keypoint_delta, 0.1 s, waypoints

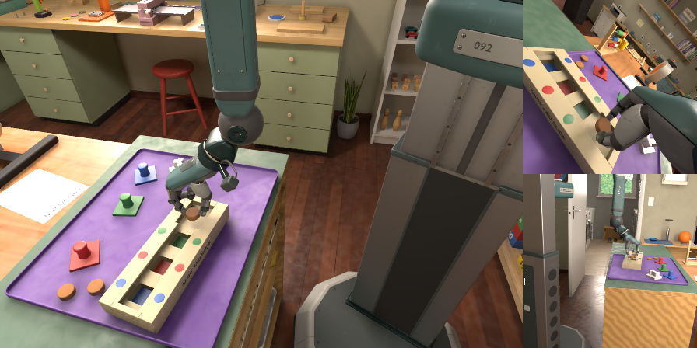R -156 494 475, 0 100 0, -99 0 12, 13, tips 15 27 124, 15 66 125, 6 44 66. Base. Camera 568, -2 64 76, 100 2 0

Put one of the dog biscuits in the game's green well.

R485505465487500503513500497t500505499i501493499m500500500 B500500500
